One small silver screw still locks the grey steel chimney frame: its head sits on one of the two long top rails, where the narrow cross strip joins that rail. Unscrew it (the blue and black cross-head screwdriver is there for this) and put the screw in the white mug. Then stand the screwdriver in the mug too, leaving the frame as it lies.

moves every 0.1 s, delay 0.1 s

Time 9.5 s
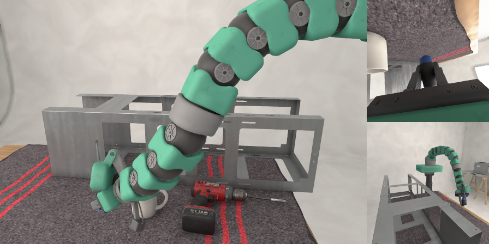C518 R445607405434558548441500419029e518516369

R499478513495505509500
R497462524490509515500
R495449532485512521500
R495438536480513526500
R497435535476513528500
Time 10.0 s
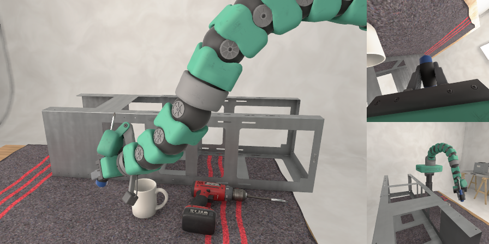C518 R443589416428549549433469432029e520507376

R500436529474512528500e524469516
R503443522473510526500e526475510
R504449515473508524500
R506456511475505520500
R506461507477504518500e519485499
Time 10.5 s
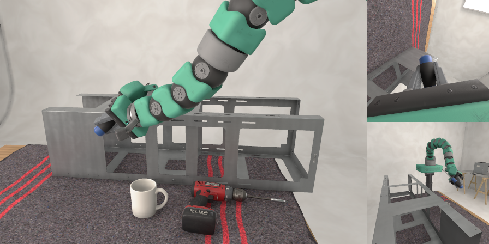C518 R444559429417535543451417472029e532491383

R508466503477503516500e511482496
R507467500476502515500e504477498
R506467497476501515500e502475500
R507472495478501513500
R506477494481501510500
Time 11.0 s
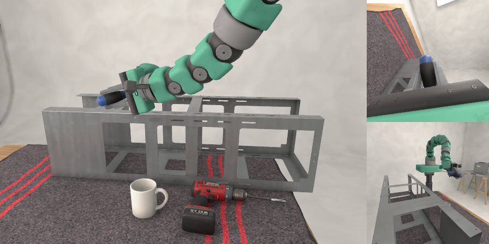C518 R447541429409527532476404513029e538480383

R504486497488501506500
hold
hold
hold
hold
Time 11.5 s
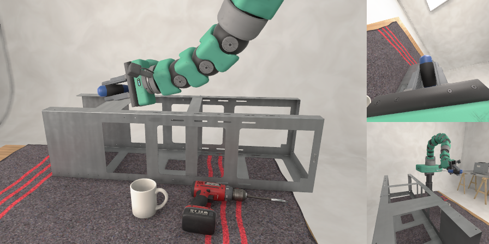C518 R449537428407525529483405527029e539475383

hold
hold
R500497503498501501500
R497495509496502502500
R495493517493504503500
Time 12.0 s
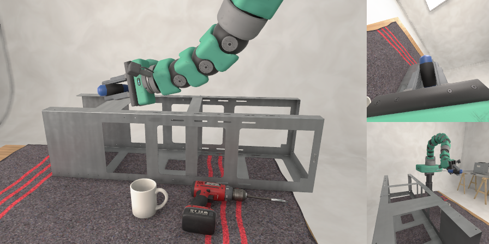C518 R448537429408524529484406529029e539475384

R493491524489506504500
R493490530487507506500
R495489538485509507500
R498489546483510509500
R501487552482511511500
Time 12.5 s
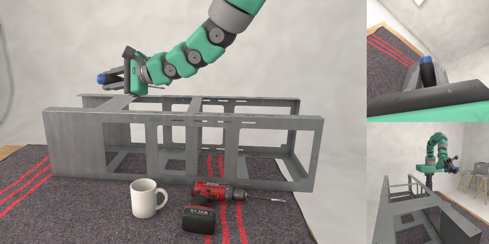C518 R444532445409523536499414551029e537472397

R504486558481512512500
R509486564480512514500
R515488570480513515500
R520489573481514516500
R525489574483514516500
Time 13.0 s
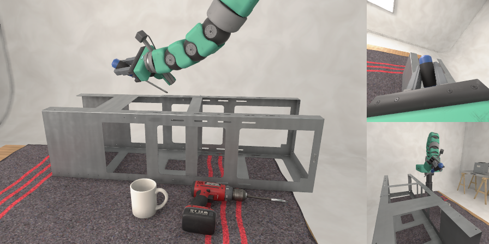C518 R448526479414516548531442575029e539472422

R531491574486513516500
R535493570488512515500
R536495565490512514500
R535497556492511511500
R532498546494509509500
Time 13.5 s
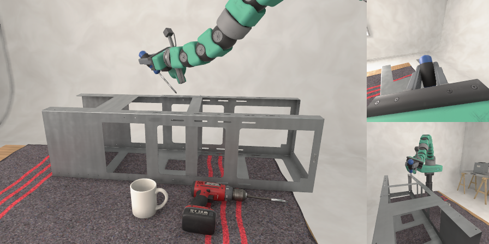C518 R464523517423508563559472576029e548478444

R527498535495507507500
R517498522497504505500
R508498510499502502500
hold
hold
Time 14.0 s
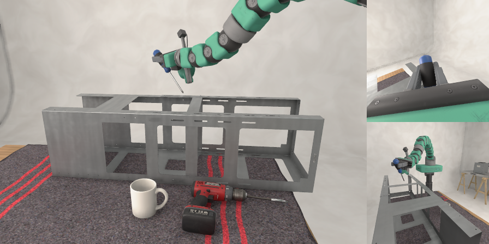C518 R473523531428505569568483572029e554481453

hold
hold
R502509499
R503519498
R504526497
R504525495
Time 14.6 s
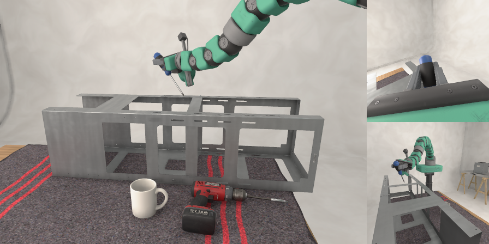C518 R474527530428505569568482571029e553484453

R506519494
R508513492
R511506489
R513501487
R515496486
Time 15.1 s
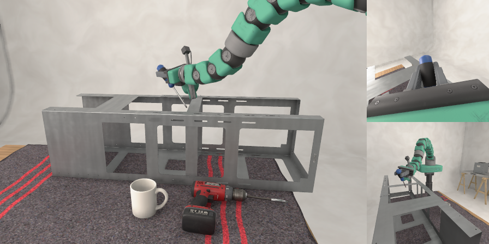C518 R477538527428506569568482571029e554489453

R516498485
R516497485
R515494485499500499500
R513496488496500496500
R510497491493500493500e511477497
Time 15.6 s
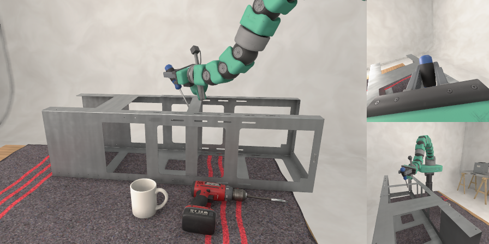C518 R485536519428506569568483571029e558483450

R507499494492500490500e513477499
R504497497493499488500e513478500
R501499499494498487500e508482501
R500501499495498487500
R501499499497498487500
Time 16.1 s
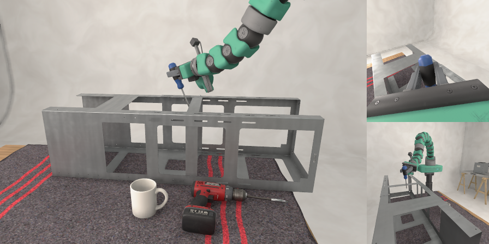C518 R488536516430526567564480574029e564472450

R501498500497497486500
R502499501497497486500e500488500
R502500500497497487500
R502500498497497487500
R503499498497496487500
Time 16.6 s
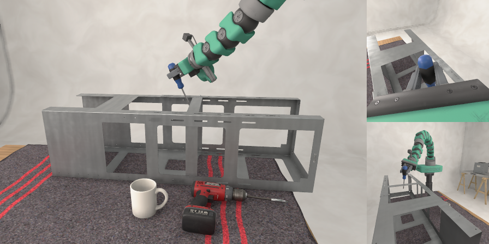C518 R488538516436546561554470579029e564465449

R504499498497496487500
R505500498497496488500
R503500497
R502499499499499497500
hold
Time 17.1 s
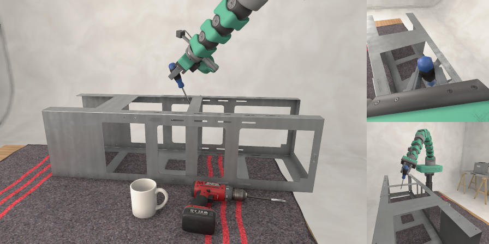C518 R489538514442561555542464583029e561460447

hold
hold
hold
R503499499498499495500
R505499496497496490500
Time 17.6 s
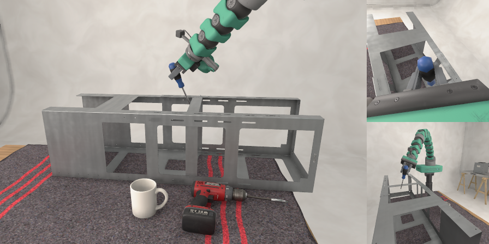C518 R489538515443561555542464584029e561460447

R506499495496495488500
R507499494496495488500
R508499494495495488500
R508497494495495489500
R509497493494496489500
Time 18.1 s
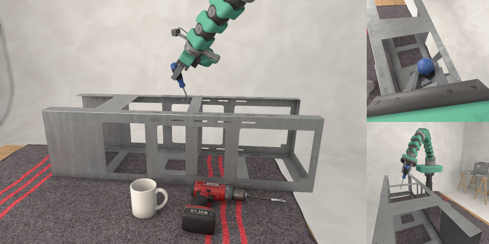C518 R492539512452575546527463589029e559457446

R509497491493498489500
R509496492491499489500
R510496492490499490500
R510496491490499490500
R510496490491499490500
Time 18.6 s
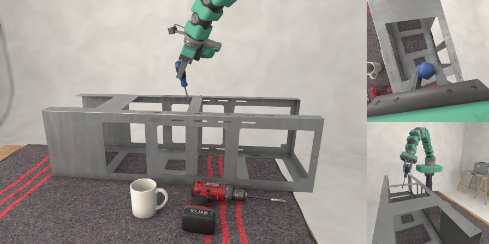C518 R496538508466588533517471594029e558455448

R510497490491500490500
R511497490490500490500
R511497490490500490500
R511497489490500490500
R514499486491500491500
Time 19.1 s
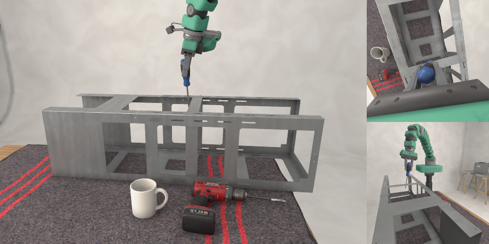C518 R502536503483597517512485598029e556456452

R519501482492500492500
R521500479494500494500
R521501479
R520504481498500498500
R517502484
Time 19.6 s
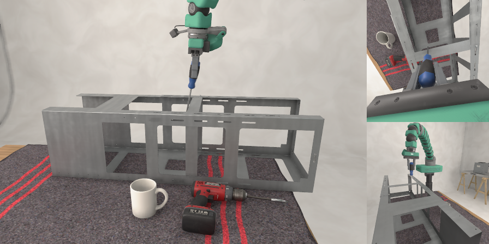C518 R511538493494600505511495599029e557454451

R510501491
hold
hold
hold
hold
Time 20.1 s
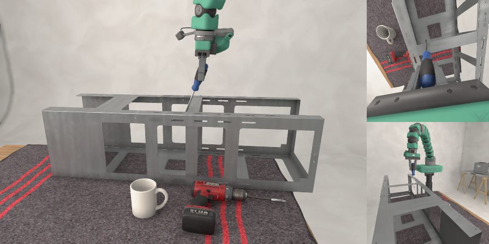C518 R516539489495600504511496599029e559450448

R498489500500500500490
R495477501
R494468506501497499500
R495466512502492498500
R500476520505485495500
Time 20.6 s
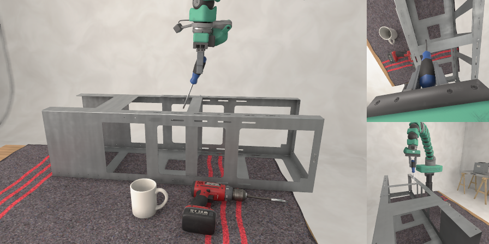C518 R514531490496600505509495599029e558448447

R507490527506480493500
R510497531507477493500
R510497532507476493500
R509498530508477492500
R509498532508477492500
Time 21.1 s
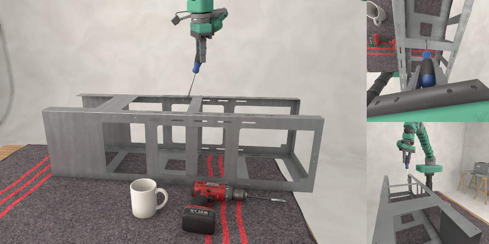C518 R516524504504599516472486595029e557453453

R509496530507476493500
R509496531507476493500e507511510
R509497532508477493500e508510510
R508498531508476492500
R507496531508476493500
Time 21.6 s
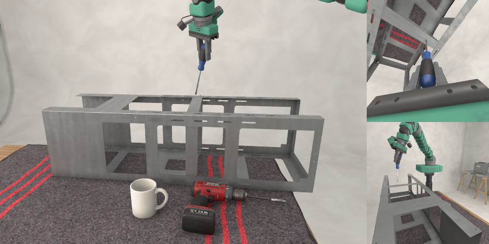C518 R521523521508594532432482571029e559460458

R507496531507477493500
R506500524506483495500
R502505516504489497500
R500503507
R501501502501499500500
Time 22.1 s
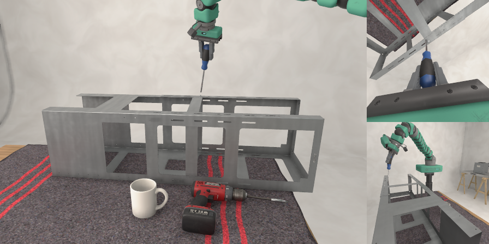C518 R523524535505589545410485541029e561464462

hold
hold
hold
R500500504499500501500
R500502509
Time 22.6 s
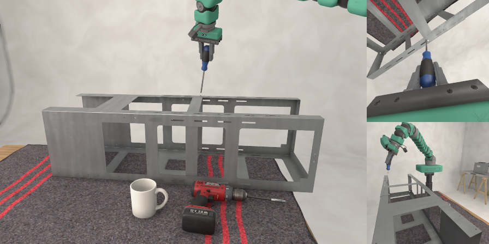C518 R523525536505589545410485540029e562464462

R501504512499500501500
R501504511
R501503509
R500503505500500500500
R500505501
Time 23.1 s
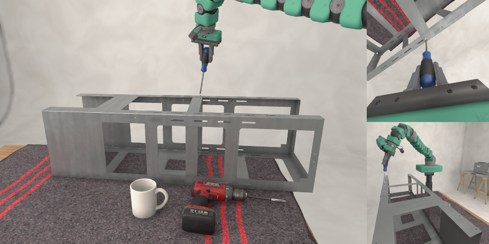C518 R523527541504590544410484540029e561472467

R500504501
R500501501
hold
hold
hold
hold
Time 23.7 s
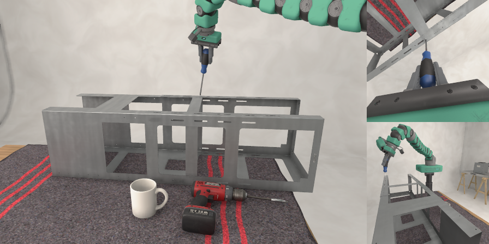C518 R523528541504590544410484540029e560474468

hold
hold
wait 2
R500501501501494499500e507496500
R499501501501486498500
R499501500502478496500
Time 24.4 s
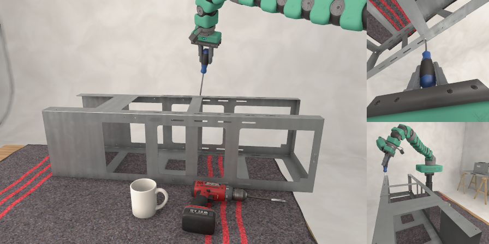C518 R523528542502589545408485535029e561474468

R499501499503473495500
R499501499503471494500
R499501500502470493500
R499501500503470493500
R499501499504470493500
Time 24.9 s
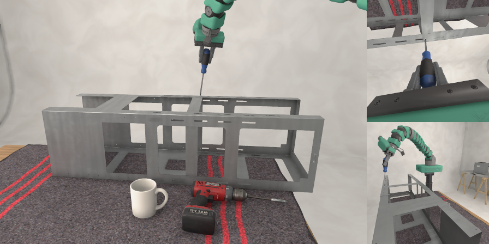C518 R521528542487587548401492486029e569463466

R500501500504469493500e517501505
R500501500503469493500
R500501500504470494500
R499501499505470494500
R499501499505469493500e520517514
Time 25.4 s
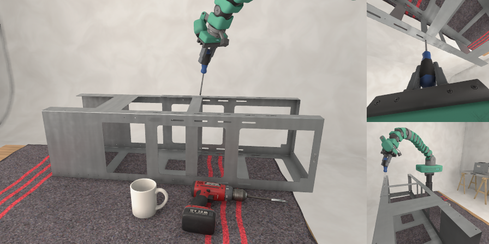C518 R521528541470586542423504437029e578462468

R500501500504470493500
R499501500505470494500
R499500499505470495500
R499500499505470495500
R499500500504470495500
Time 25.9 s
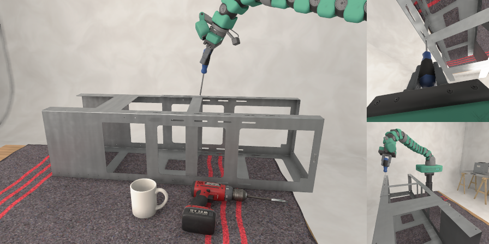C518 R520528540460587529468517407029e588474476

R501501500503475496500
R500502499503481497500
R499500500503488498500
R499500500502493498500
hold
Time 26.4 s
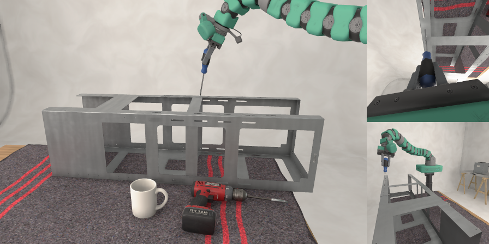C518 R520529539458589518503521402029e588483483

hold
hold
R501496501
R501493500501500500500
R502491500499508501500
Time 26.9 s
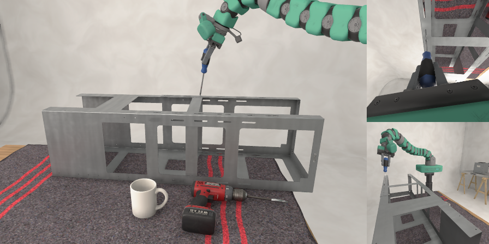C518 R520528539458589518505522403029e587483483

R502491500497519503500
R501493501496531505500
R501495501495538507500e501481482
R502498502495541508500e496480480
R502498503495542508500
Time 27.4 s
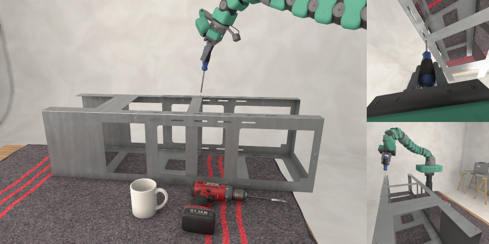C518 R521526540463587532456513411029e588476478

R502498502495542508500
R503498502495543507500
R504498501495544507500e468481484
R504498500496544507500e471494489
R503498500496543507500e473506496
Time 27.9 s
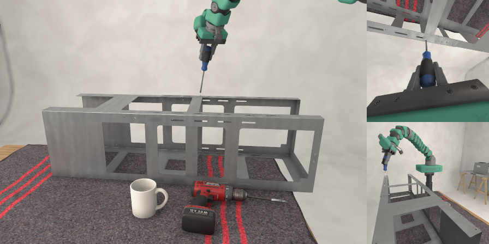C518 R522526541481587545405495469029e577463468

R503499499495543507500
R503499500495537506500
R503499500496529504500
R502500499498519502500
R501499499499511501500
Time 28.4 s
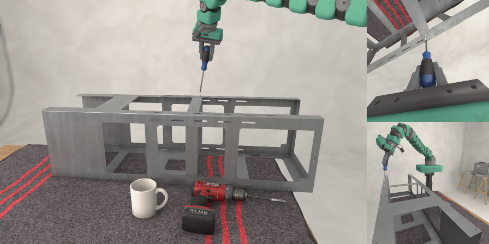C518 R523525541500590544407484534029e565470468

hold
R501498501500501500500
hold
R500499499
hold
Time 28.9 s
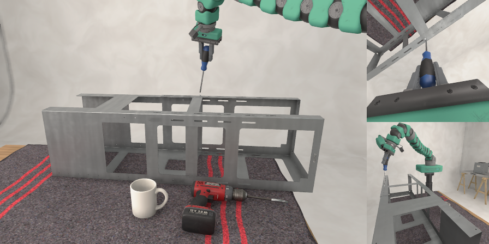C518 R523526541503590543410484540029e562474468

hold
R501501499
R502504499
R501504500
R501502501
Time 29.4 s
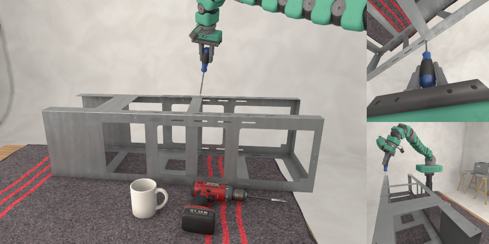C518 R523527541503590543410484540029e562473468

R500503501
R501502501
hold
hold
hold
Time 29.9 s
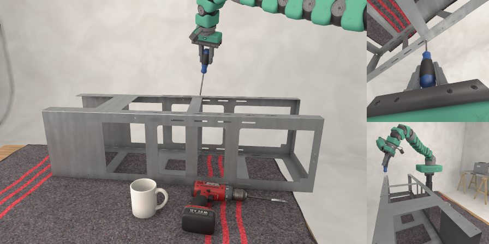C518 R523529541502590543410483540029e562474468

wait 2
R500500500500494499500e505499501
R499500501501487498500
R498500501502479496500
R498500500503473495500
R499500499503470494500
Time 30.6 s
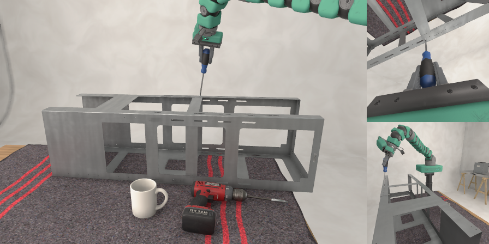C518 R522528541496589546403486519029e566471468

R499500499503470494500e517491499
R499500499503470494500
R499500500504470494500
R499500500504469494500e519504506
R499500499504470493500
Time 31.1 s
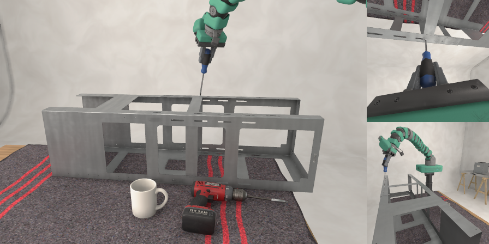C518 R521528541479586546407496464029e575464467

R499500499504470494500e521516512
R499500499504470494500
R499500500503470494500
R498499499504470494500
R498499499504470495500
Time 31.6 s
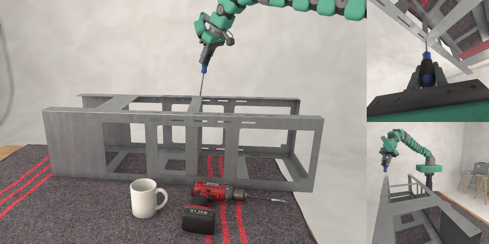C518 R520528540466587537439510421029e585473473

R499501498504470495500
R500499499504470495500
R499500498504472495500
R500500499503476495500
R500499499503482496500
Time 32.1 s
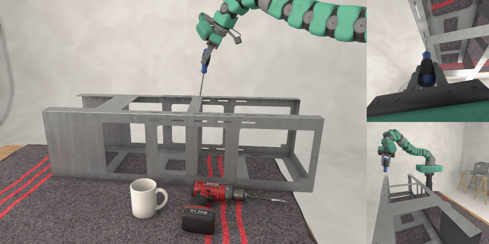C518 R520529539459588522489519403029e588484481

R500500499502488497500
R500500500501493499500
hold
R500499500
hold
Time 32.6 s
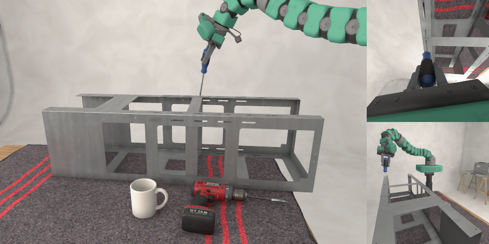C518 R520529539458589518505521402029e586484484

hold
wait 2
R501496499
R501492499500501500500
R502490499499509501500
R501491500498519503500
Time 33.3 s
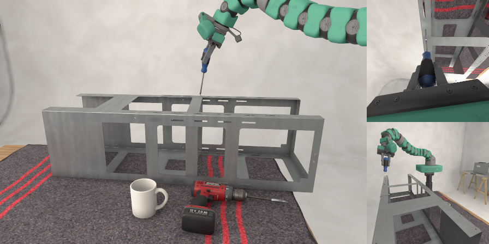C518 R520528539458589518504522402029e586484483

R501494501496530506500
R501496502495538507500
R502498502495543508500e499483481
R502497503496543508500
R504498502495544508500
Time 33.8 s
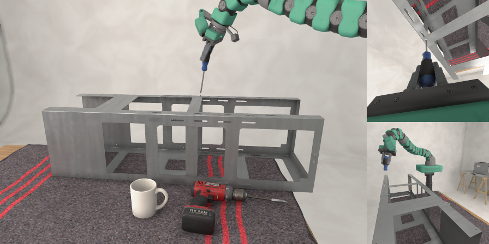C518 R520526540464587534449512415029e587479477

R503498502495543508500
R503497501495544508500
R504496501495543507500e470484488
R504498500495543507500e470497494
R504498500495543507500e471510499
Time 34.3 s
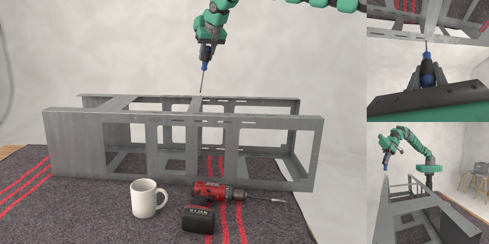C518 R522526541484588546403493478029e576467468

R502498499496536506500
R502500499497527504500
R502498499498518502500
R502500499498510501500
R502498500499505501500
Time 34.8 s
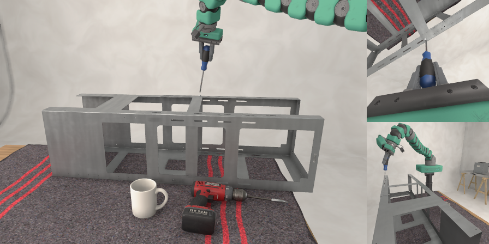C518 R523526541501590543408483536029e564474469

R501498499500502500500
hold
hold
hold
hold
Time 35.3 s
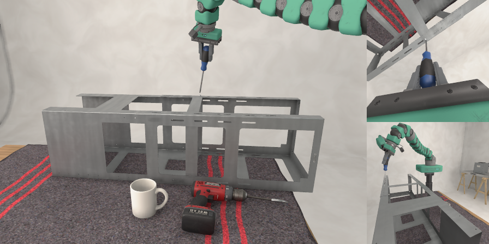C518 R523526541503590543410483540029e562475469

R501498500
R502498500
hold
hold
hold
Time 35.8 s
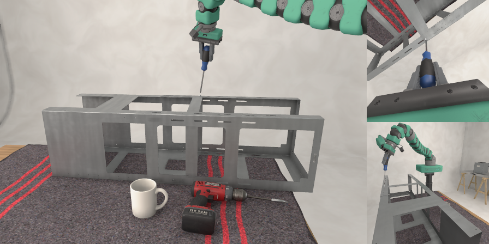C518 R524526541502590543410483540029e562475469

R501501500
R502504501
R501504501
R500503500
R500503500
R501503501
